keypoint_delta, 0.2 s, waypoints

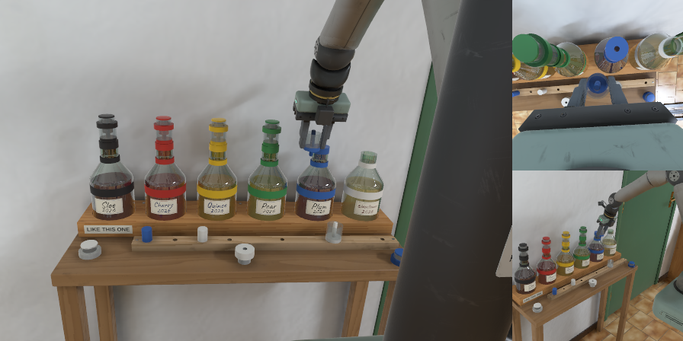R 145 237 833, -4 94 34, 100 0 10, 37. Base. Camera 1228, 2 35 94, 100 -6 0

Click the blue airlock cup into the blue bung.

R522479535509501502493501500 B500500500
